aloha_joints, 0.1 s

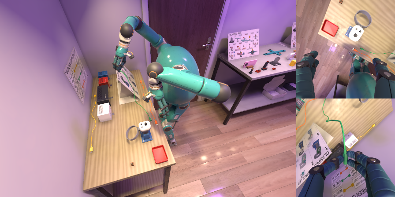R joints 149 21 -86 70 116 -88 27, 409 151 398, 39 3 -92, 55 79 26, 5, tips 0 -12 145, 12 10 146, -12 10 146. L joints 106 130 -68 126 -58 107 -33, 225 440 294, 0 0 -100, 53 -85 0, 126, tips 0 75 145, 12 -74 147, -12 -74 147. Torso joints 470. Base. Camera 309 925 837, -7 -72 -69, -99 15 -7
[1.856, 2.270, -1.181, 2.194, -1.017, 1.861, -0.582, 1.00, 0.000, 0.075, 0.145, 0.012, -0.074, 0.147, -0.012, -0.074, 0.147, 2.599, 0.375, -1.498, 1.230, 2.017, -1.538, 0.479, 0.04, 0.000, -0.012, 0.145, 0.012, 0.010, 0.146, -0.012, 0.010, 0.146, 0.470, 0.000, 0.000, 0.000]

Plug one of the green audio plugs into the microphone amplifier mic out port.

[1.857, 2.270, -1.181, 2.195, -1.016, 1.861, -0.582, 1.00, 0.000, 0.075, 0.145, 0.012, -0.074, 0.147, -0.012, -0.074, 0.147, 2.584, 0.326, -1.480, 1.162, 1.974, -1.503, 0.398, 0.00, 0.000, 0.000, 0.140, 0.012, 0.001, 0.142, -0.012, 0.002, 0.143, 0.470, 0.000, 0.000, 0.000]
